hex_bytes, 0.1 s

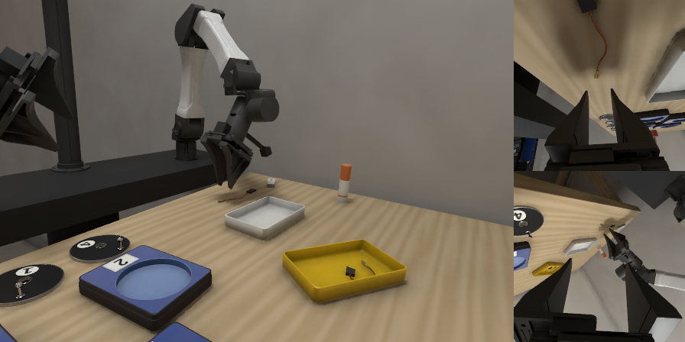R -333 88 544, 70 54 48, -10 -58 81, 75. L -61 222 730, -33 84 -43, 78 -1 -62, 31. Camera 269, 1 25 97, 100 -5 0

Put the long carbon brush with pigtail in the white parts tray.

8008008008008008000007FE7E88728207F780394E
